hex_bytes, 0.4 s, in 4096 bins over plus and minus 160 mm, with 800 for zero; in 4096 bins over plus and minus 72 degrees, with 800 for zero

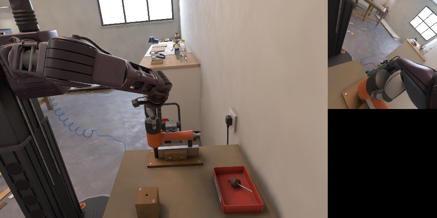R -75 354 655, 0 100 -1, -34 1 94, 48, tips 13 9 105, 17 70 105, 3 70 105, -11 64 102, -23 65 92. Base. Camera 524, -4 41 91, 100 9 0

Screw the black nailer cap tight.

7F380880D7FC7FAB76972800800800800800800800800800800800800800800800800800800
